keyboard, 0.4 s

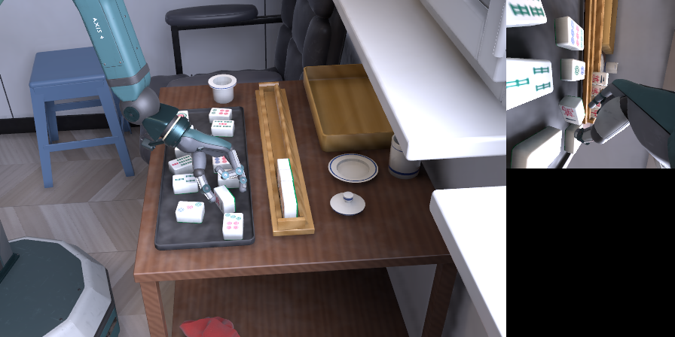R -74 725 923, 31 72 -62, 90 0 44, 33, tips 15 14 124, 15 80 125, 6 44 75. Camera 779, -2 59 81, 100 3 0

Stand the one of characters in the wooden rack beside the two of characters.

> a1 f23 s1 k1 x9 index 0 -4 0
